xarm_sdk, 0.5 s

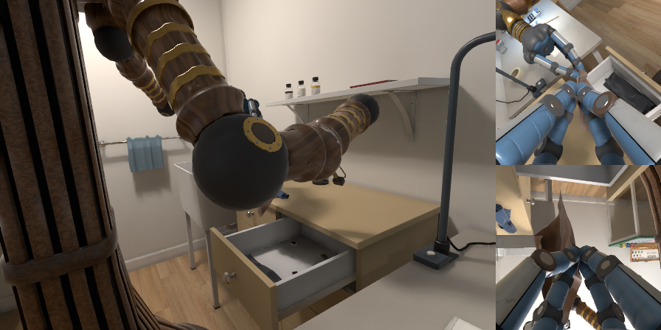R 456 -182 324, -23 77 -60, -76 24 61, 2, tips 0 -9 181, 11 2 184, 1 12 181, -12 -2 183. L 468 -10 459, -24 -86 -46, -96 16 21, 0, tips 0 7 182, 11 -3 184, 1 -13 184, -12 0 182. Base. Camera 0 -781 494, 48 86 -18, 86 -50 -7
right.set_servo_cartesian([455.7, -181.8, 323.6, 134.5, 31.8, -135.7])
right.set_gripper_position(7)
right.move_thumb(0.0, -9.3, 180.7)
right.move_index(10.9, 2.2, 183.5)
right.move_middle(1.0, 12.0, 181.2)
right.move_ring(-11.9, -1.9, 183.5)
left.set_servo_cartesian([467.8, -10.2, 459.4, 155.5, -59.7, -78.0])
left.set_gripper_position(0)
left.move_thumb(0.0, 6.6, 181.8)
left.move_index(10.9, -2.9, 184.1)
left.move_middle(1.2, -13.0, 183.8)
left.move_ring(-12.2, -0.2, 182.2)
base.move(0.0, 0.0, 0.0)

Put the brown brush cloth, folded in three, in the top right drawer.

right.set_servo_cartesian([457.1, -190.6, 344.5, 143.4, 26.2, -133.2])
right.set_gripper_position(0)
right.move_thumb(0.0, 7.4, 170.8)
right.move_index(-16.5, -0.1, 167.8)
right.move_middle(-0.2, -12.0, 166.5)
right.move_ring(15.1, 0.0, 167.0)
left.set_servo_cartesian([466.7, 8.2, 434.4, 131.8, -57.7, -47.8])
left.move_thumb(0.0, -10.7, 172.2)
left.move_index(-17.8, 0.2, 168.1)
left.move_middle(0.0, 15.2, 167.2)
left.move_ring(13.1, 0.1, 166.3)
